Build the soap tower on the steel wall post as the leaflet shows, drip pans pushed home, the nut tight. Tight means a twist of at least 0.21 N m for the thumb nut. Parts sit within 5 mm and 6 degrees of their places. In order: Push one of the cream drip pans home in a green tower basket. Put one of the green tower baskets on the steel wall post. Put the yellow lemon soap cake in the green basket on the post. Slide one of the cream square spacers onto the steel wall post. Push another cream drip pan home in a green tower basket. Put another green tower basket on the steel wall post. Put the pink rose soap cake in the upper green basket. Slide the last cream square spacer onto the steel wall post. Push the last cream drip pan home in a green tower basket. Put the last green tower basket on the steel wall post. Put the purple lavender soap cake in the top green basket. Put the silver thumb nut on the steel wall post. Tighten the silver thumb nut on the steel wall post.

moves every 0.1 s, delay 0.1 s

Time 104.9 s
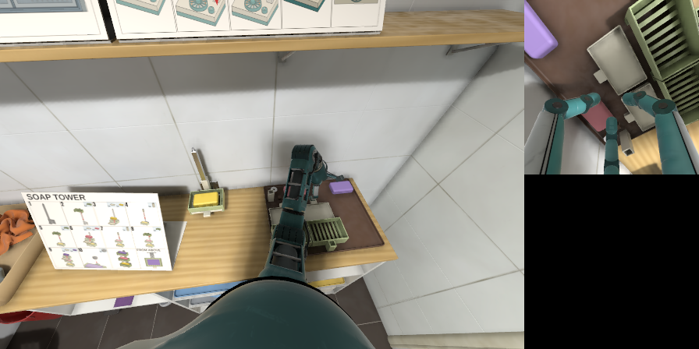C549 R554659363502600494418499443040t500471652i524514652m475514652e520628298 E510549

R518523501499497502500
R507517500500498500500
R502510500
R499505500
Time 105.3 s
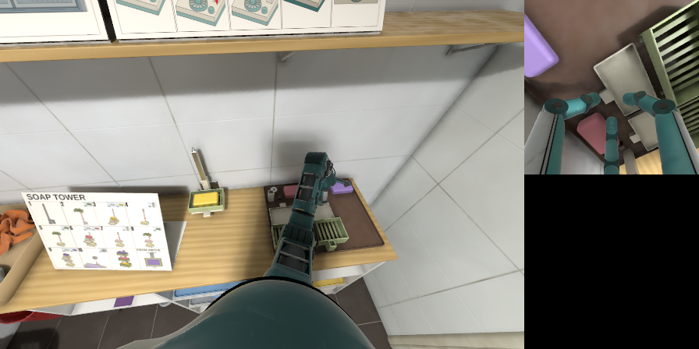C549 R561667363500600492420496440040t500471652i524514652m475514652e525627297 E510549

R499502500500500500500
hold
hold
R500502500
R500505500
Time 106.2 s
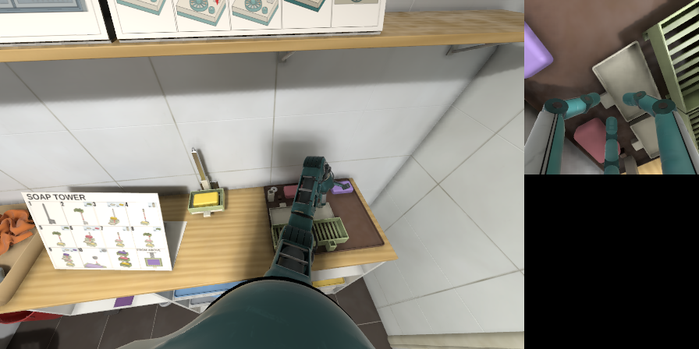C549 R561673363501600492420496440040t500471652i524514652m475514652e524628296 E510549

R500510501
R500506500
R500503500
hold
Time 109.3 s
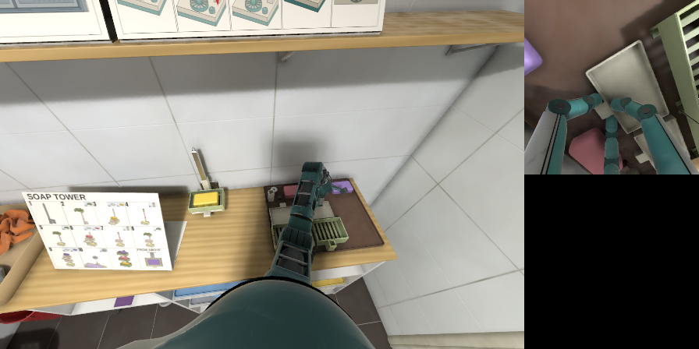C549 R561678364501600492420496440021t500475652i506503652m478513653e524628296 E510549

Rt500509497i492496495m512493495
Rt500514494i486492490m518490491
Rt500515494i484491489m519489490
hold
R500503500i486492490
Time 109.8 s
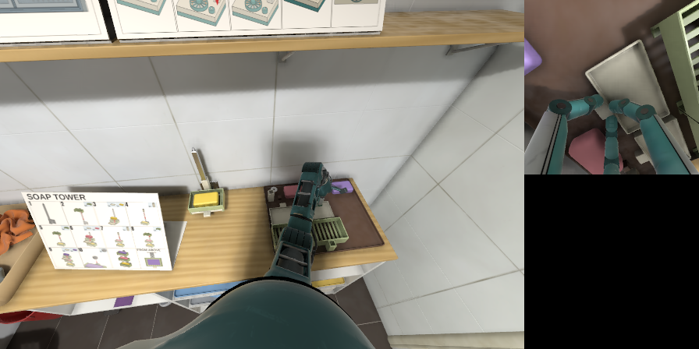C549 R561679363501600492420496440016t500477652i503502650m481511652e524628296 E510549

hold
R499504500
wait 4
R500500500
hold
R500498500t500512495i489494493m516491493
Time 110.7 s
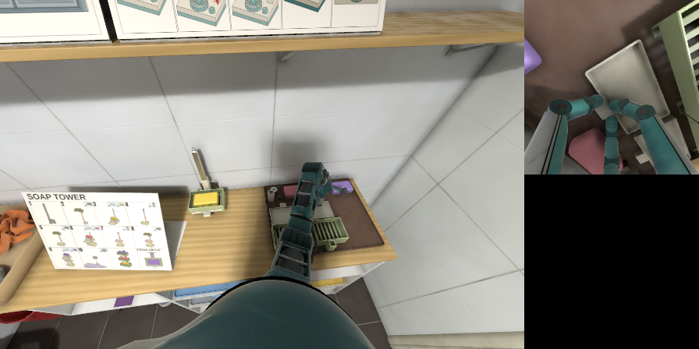C549 R561678363501600492420496440016t500477652i503502650m481511652e524628296 E510549

R500496500t500509496i492495495m513493494
hold
hold
hold
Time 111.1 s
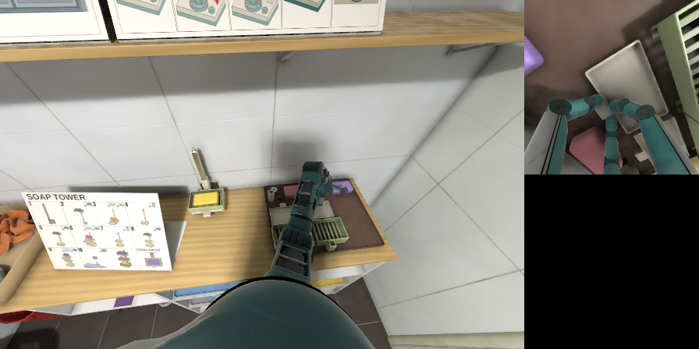C549 R561678363501600492420496440017t500477652i504502650m480511652e524628296 E510549

R500500498m513493494
R500499497499500500500
R500499495
R500499493498500500500
R500499492
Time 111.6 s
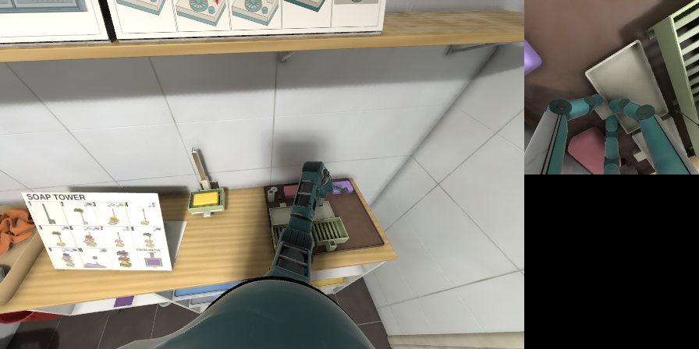C549 R561677362501600492420496440017t500477652i504502650m480511652e524629295 E510549

R501499493
R501499494499500500500
R501499495
R500500495
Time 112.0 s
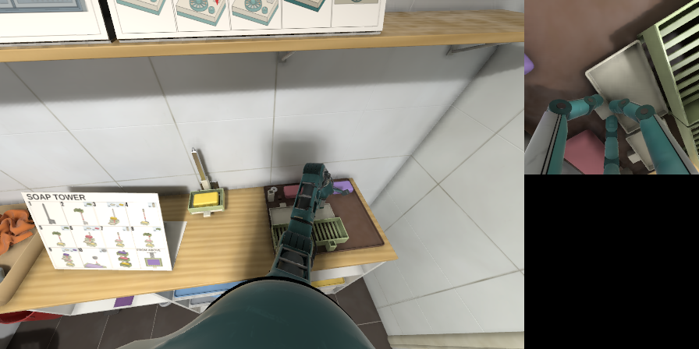C549 R561677359501600490420495440017t500477652i504502650m480511652e524630293 E510549

R500501495
R500501496
R501500497
hold
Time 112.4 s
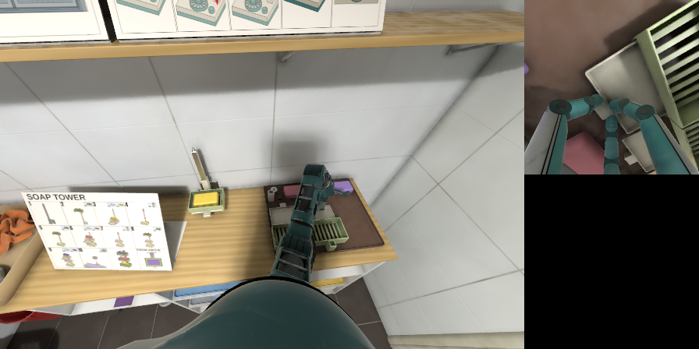C549 R561677357501599489420494440017t500477652i504502650m480511652e524631292 E510549

R500500500
hold
hold
R500500497
R501500494
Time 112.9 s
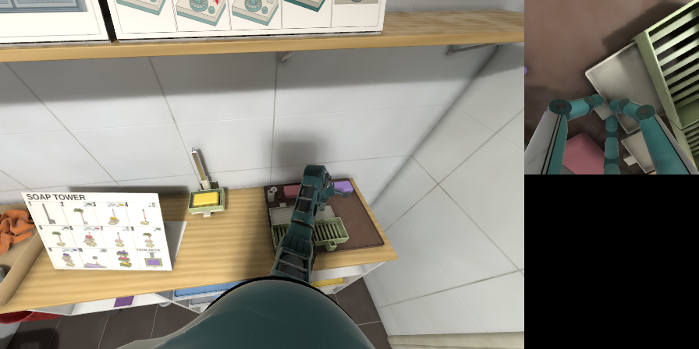C549 R562677357501599489420494440017t500477652i504502650m480511652e524632292 E510549

R501500490
R501500487
R501501489
R501501492t500508497i494496496m510495495
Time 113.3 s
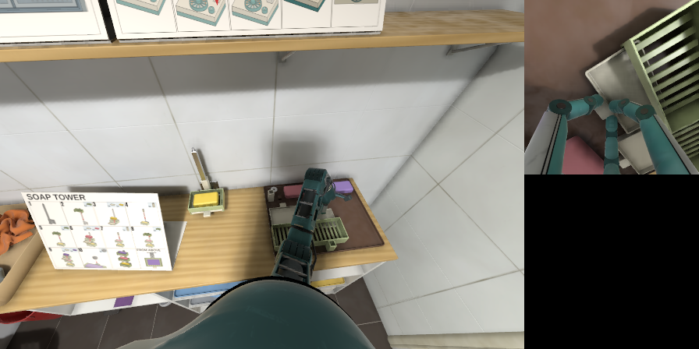C549 R562677352501599490420494440017t500477652i504502650m480511652e523634289 E510549

R500500496t500503499i498499499m504498499
Rt500499500i501500500m499500500
Rt500499500i501501500
Rt500498500i501501500m499501500
Rt500498500i502501500m498501500
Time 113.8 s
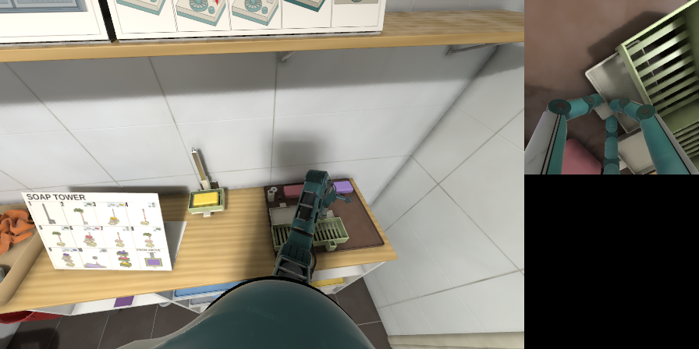C549 R562677351501599489420494440020t500475652i505503651m479512652e523635287 E510549

Rt500496500i503502500m496502500
hold
Rt500499500i507504501m498501500
Rt500501500i512507501m501499500
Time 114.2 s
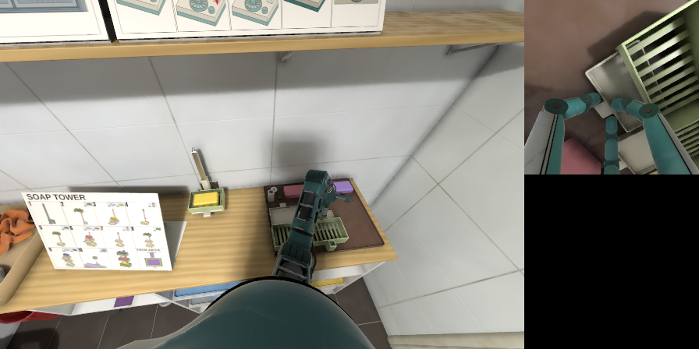C549 R562677351501599489420494440027t500471652i508505651m476514652e523635287 E510549

Rt500503500i513508501
Ri510506501
hold
R500499500
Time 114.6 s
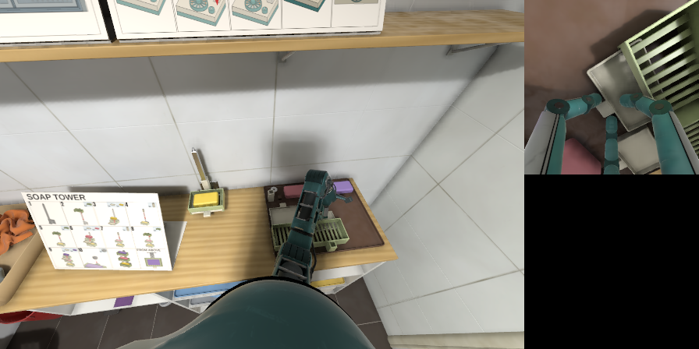C549 R562677351501599489420494440034t500474652i521512652m477513652e523635287 E510549

R500498501
R500496501
R500494502t500502500i498499500m502499500
R500492503500502499500t500508500i493496500m507496500
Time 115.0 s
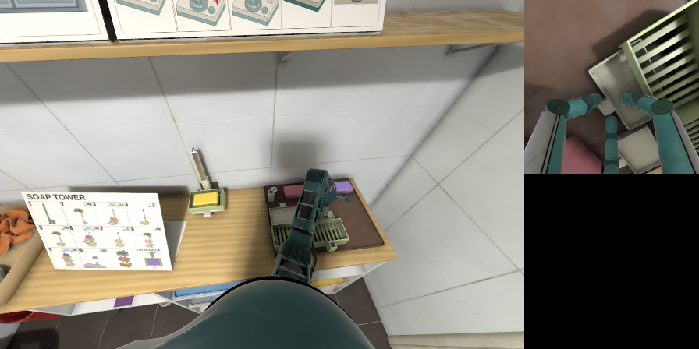C549 R562676351501599489420494440035t500474652i522513652m477513652e523635288 E510549

R499491504500506499500t500511500i490494500m510494500
R499494505500511499500t500511500i490494500m510494500
R499498506500516499500t500502499i497498498m504498498
R499500507501519498500t500507497i491495495m510495495
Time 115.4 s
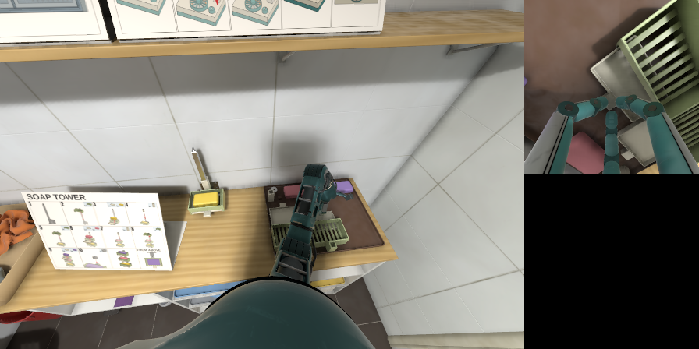C549 R562673353501599489414495450013t500486652i513507653m487508653e523633290 E510549

R499500507501520498500t500503500i498499500m503498500
R499500507501520498500t500504499i495497498m505497498
R499500506500519498500t500507497i491495495m509495495
R499500506500519498500t500498501i503502501m498501501
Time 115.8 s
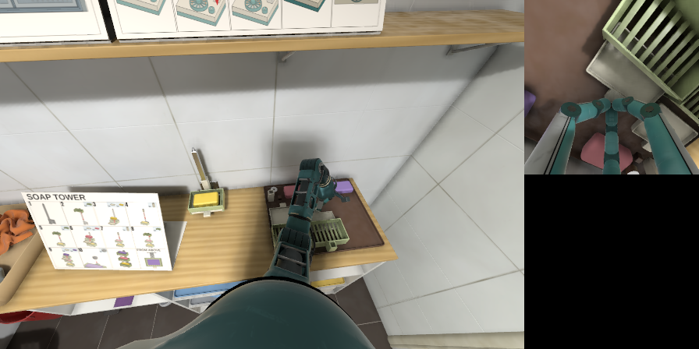C549 R561674356501600491404498473004t500489651i509505651m491505651e523629295 E510549

R500500507501520498500t500502499i498499499m503498499
R500501507501520498500t500497502i503502503m497502503
R499501507501520499500t500500501i500500501m500500501
R499500506501519499500t500505498i493496496m507496496
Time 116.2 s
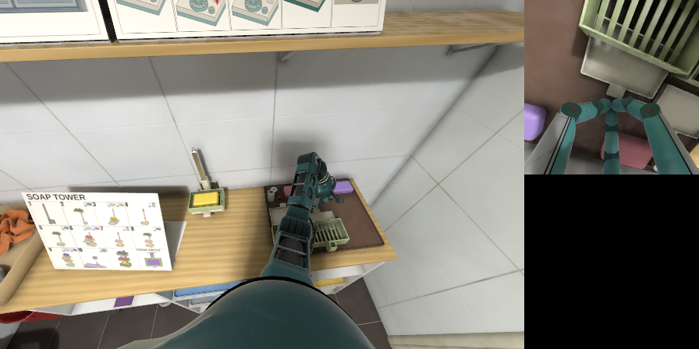C549 R561674359501600491400501506003t500489651i509505651m492505651e523623301 E510549

R499500506501519498500t500500501i500500501m501500500
R499502506500518498500i502501502m497502502
R499504505500515499500m497502502
R500507503501510499500
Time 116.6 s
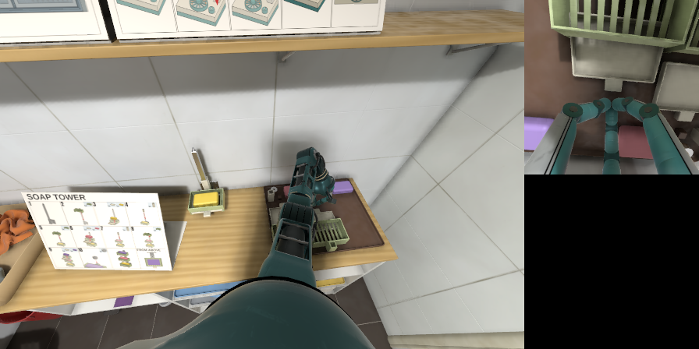C549 R561675362501600492405503532004t500489652i509505652m492505652e525615308 E510549

R500510500
R500510494500501500500
R501507489
R502503485
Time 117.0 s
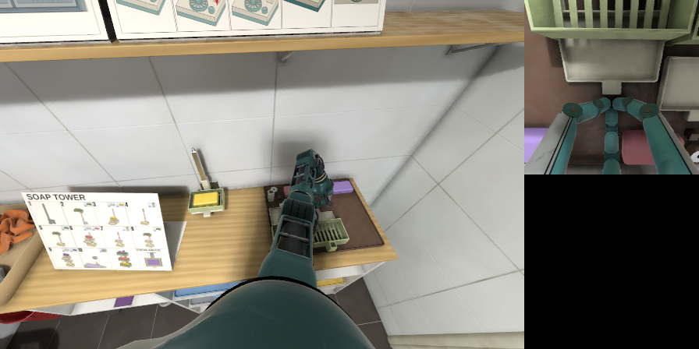C549 R561678360501600493408504538005t500489653i509505652m490506652e525613309 E510549

R503501483
R503500481
R502500481
R502500483
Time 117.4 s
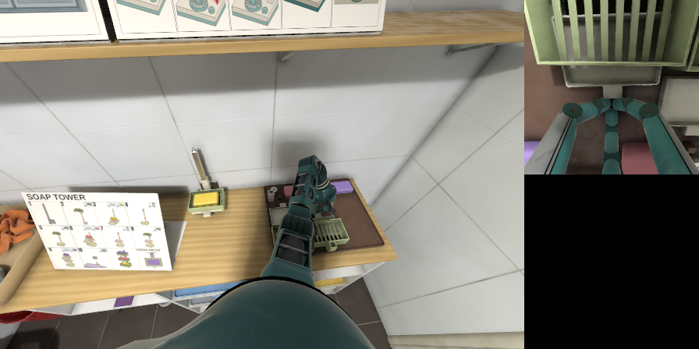C549 R562679353501600493408503538005t500489653i509505652m490506652e525622302 E510549

R502500486
R501500490
R501500492
R501501494
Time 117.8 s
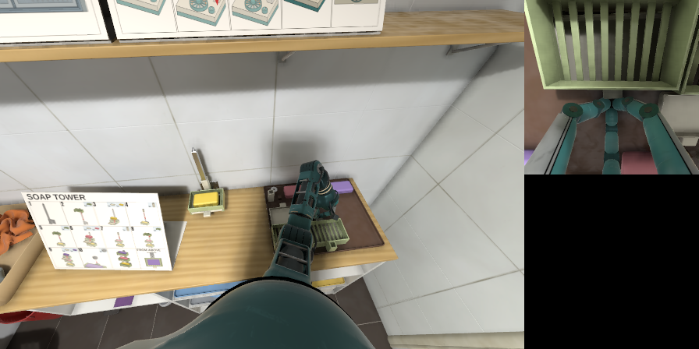C549 R563679348501600493408503538005t500489653i509505652m490506652e524627297 E510549

R501500496
hold
R500500500
hold
hold
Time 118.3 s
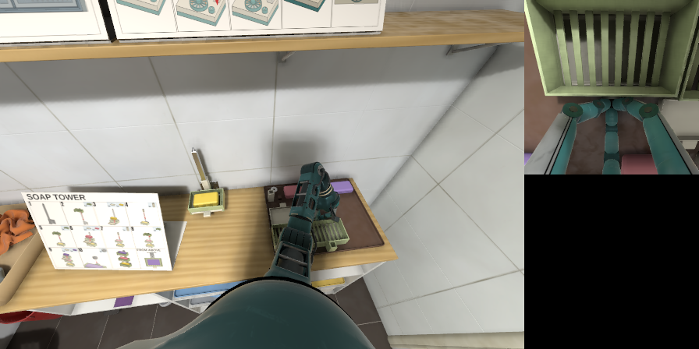C549 R563679346501600493408503538005t500489653i509505652m490506652e524628296 E510549

R500497501
R500492502t500497500i503502500m498501500
R499483504t500492500i508505500m493504500
R498474504501499500500t500486500i512507500m488507500
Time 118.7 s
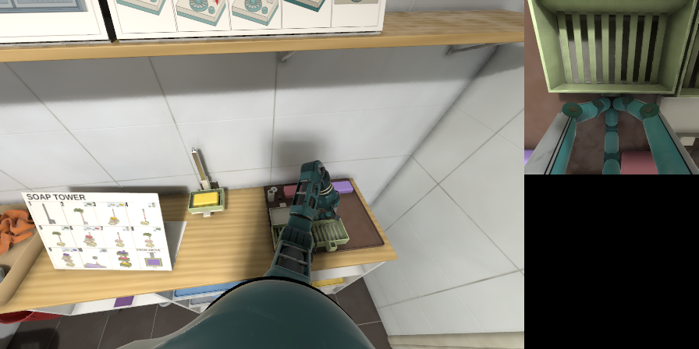C549 R563676347501600493408503538008t500487653i511506652m490506652e524628296 E510549

R495470503505496500500t500488500i511506500m489506500
R489472502510492501500
R479478501516488503500
R469484501520485504500
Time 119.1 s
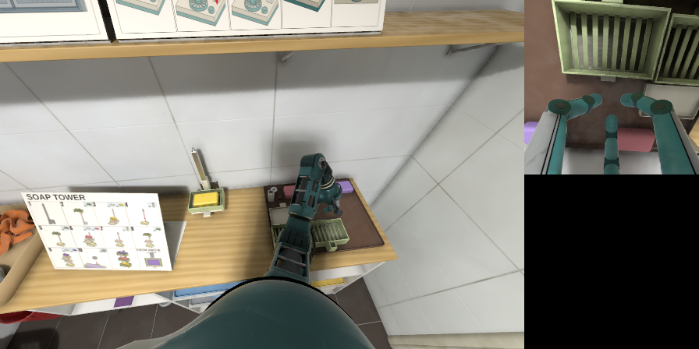C549 R559665349500600504405499531034t500474653i522513652m478512652e523629295 E510549

R458489499523486506500
R448491497524490509500
R440492494524495513500
R434493491523500516500
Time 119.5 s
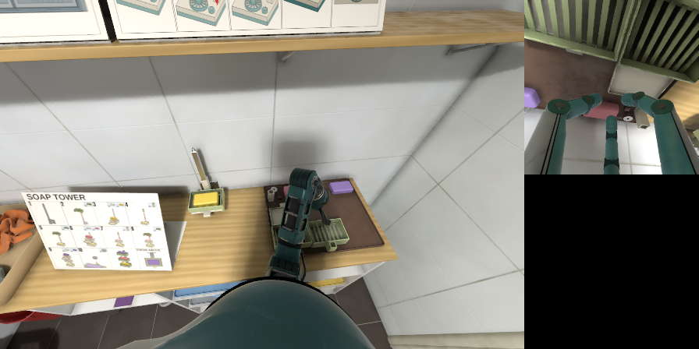C549 R540660349487593535402483511035t500474653i523513652m478513652e516640281 E510549

R433495487520504520500
R434497485517507523500
R438498484512509526500
R441500483508511527500
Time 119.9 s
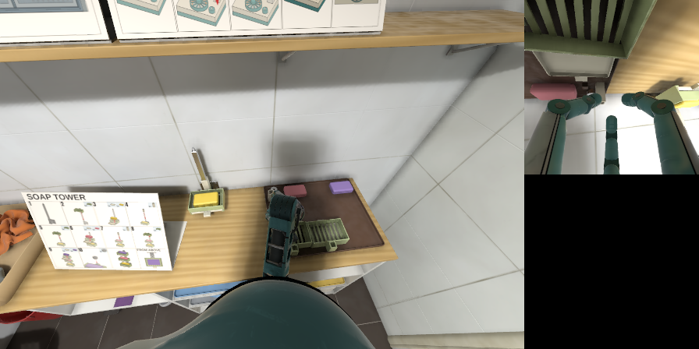C549 R515657345470575558410458508035t500474653i523513652m478513652e508648262 E510549

R447503482504512528500
R452505481500512528500
R457506480496512527500
R459507480492513527500
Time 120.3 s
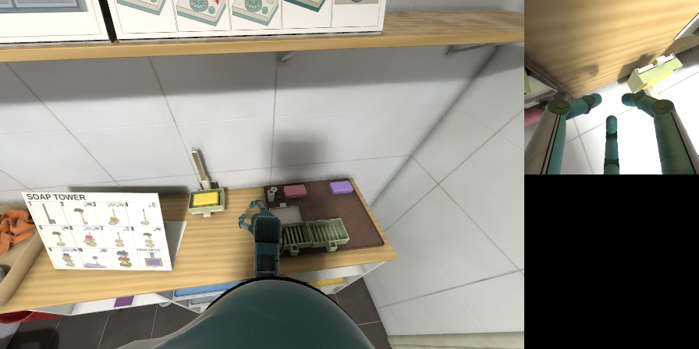C549 R489657336454554571439423519035t500474653i523513652m478513652e505651247 E510549

R462508479489513526500
R464508479488512525500
R465508477486511524500
R466508476483511523500
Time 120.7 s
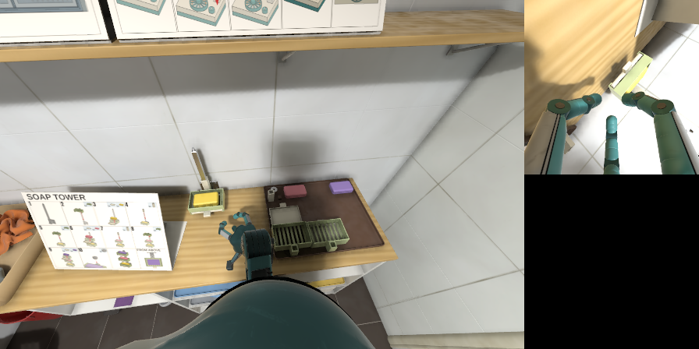C549 R473660327449547572475412540035t500474653i523513652m478513652e505651237 E510549

R466508475481511521500
R466508473479511520500
R465507470477510518500
R465506467475509515500
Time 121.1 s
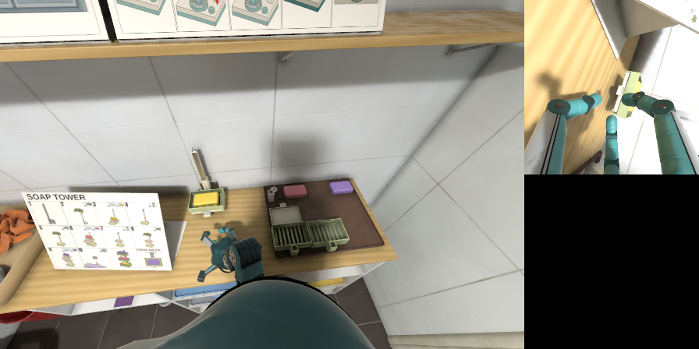C549 R458663316446550568509424564035t500474653i523513652m478513652e507650232 E510549

R464506464474507512500
R463506460472506509500
R461507455471505505500
R460508451471503501500
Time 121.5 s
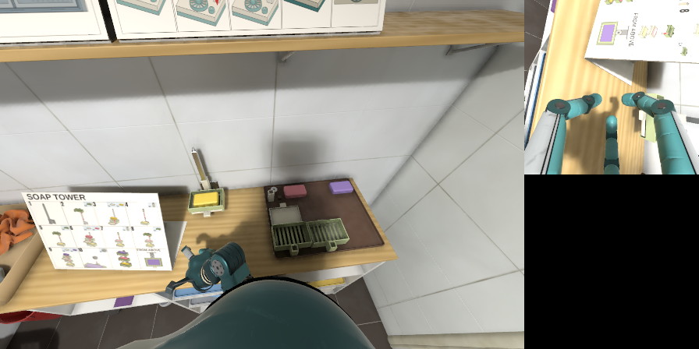C549 R445665302444562555526450583035t500474653i523513652m478513652e509650233 E510549

R459509447473500496500
R460512444475497492500
R461517443478495488500
R462521443481494485500
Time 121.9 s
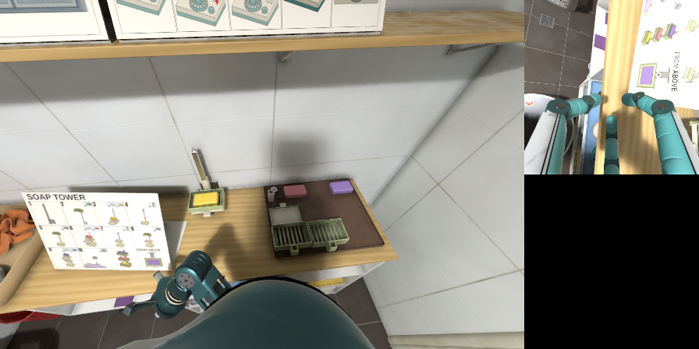C549 R427670276450583525525486596035t500474653i523513652m478513652e506651240 E510549

R463525443485491482500
R465527443488489480500
R467527444492486479500
R470526445494483480500
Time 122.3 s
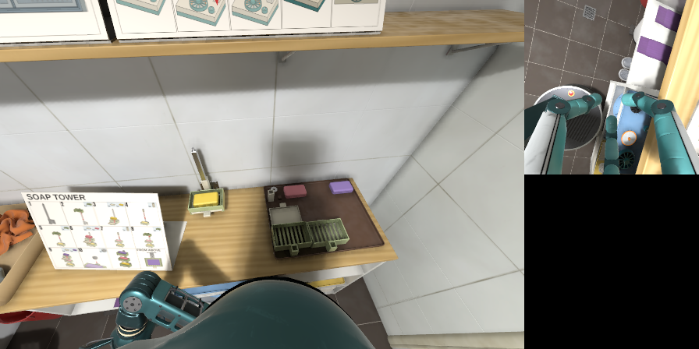C549 R412681251473596502511500599035t500474653i523513652m478513652e491649247 E510549

R473523447497480480500
R478520451498479481500
R483514457499480484500
R488510466499483488500
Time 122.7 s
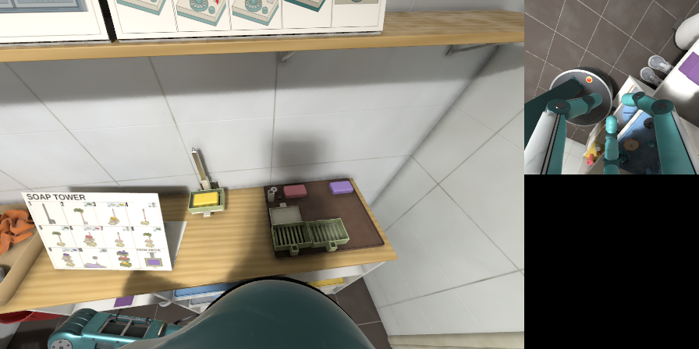C549 R403690229502600495483505598035t500474653i523513652m478513652e467642245 E510549

R493505478500489493500
R498502487500494496500
R500501494
R500500498499499500500
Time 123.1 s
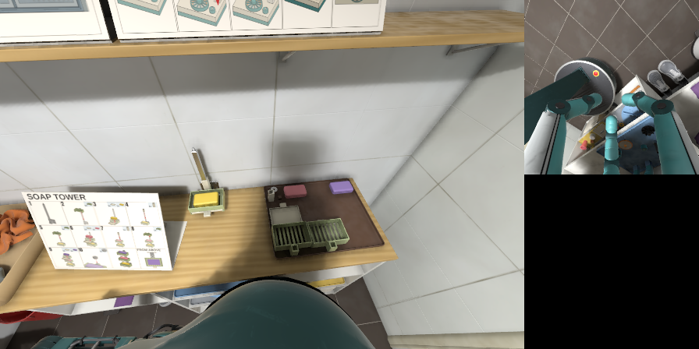C549 R401692221512599497469507595035t500474653i523513652m478513652e455635241 E510549

hold
hold
hold
R500496500e499496500
R500490500e499490500
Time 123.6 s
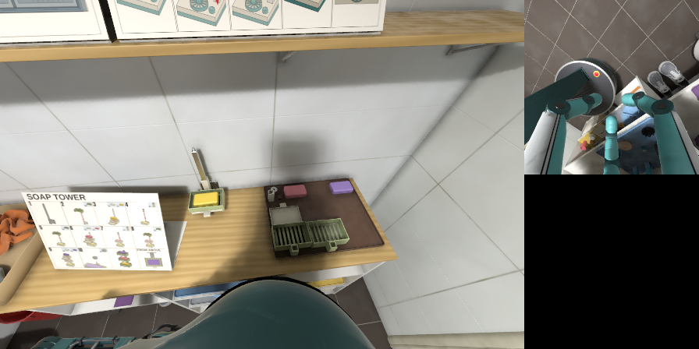C549 R401693220512599496469508595035t500474653i523513652m478513652e454634241 E510549

R500483500e499483500
R500478500e500479500
R500473500e500478500
R501475500e500478500
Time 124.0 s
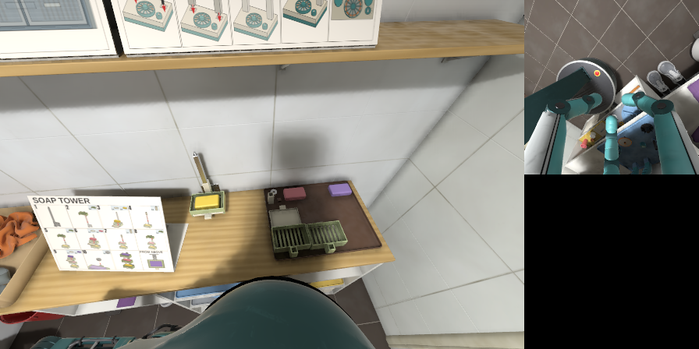C549 R401692220512599496469508595035t500474653i523513652m478513652e454634241 E510549

R501477500e500478500
R500477500e499478500
R500478500e499478500
R500479500e499478500
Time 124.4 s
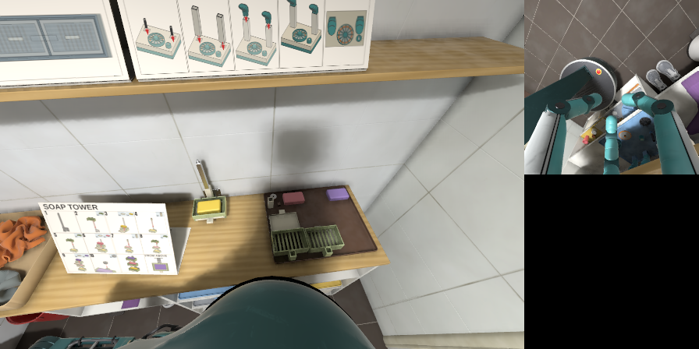C549 R401691220512599496469508595035t500474653i523513652m478513652e454635241 E510549

R500478500e499478500
R500478500e499478500
R500478500e499478500
R500479501e500478500
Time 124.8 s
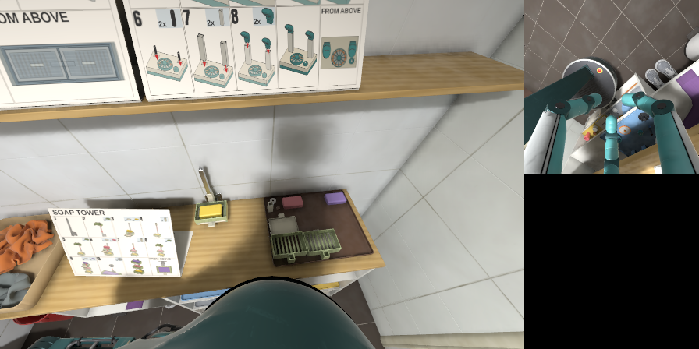C549 R401691220512599496469508595035t500474653i523513652m478513652e454634241 E510549

R500481500e499478500
R500487500e499480500
R500494500e500489500
hold
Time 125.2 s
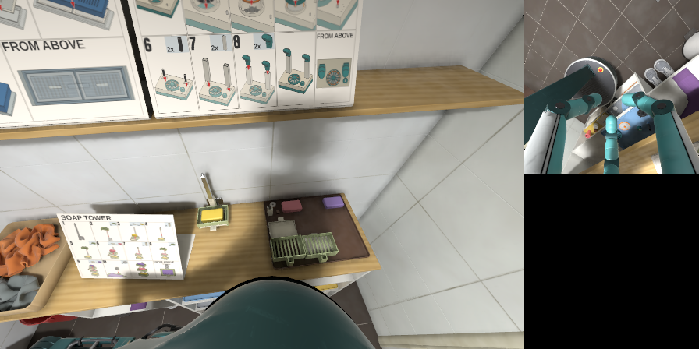C549 R401692220512599496469508595035t500474653i523513652m478513652e454634241 E510549

hold
hold
hold
B497500500
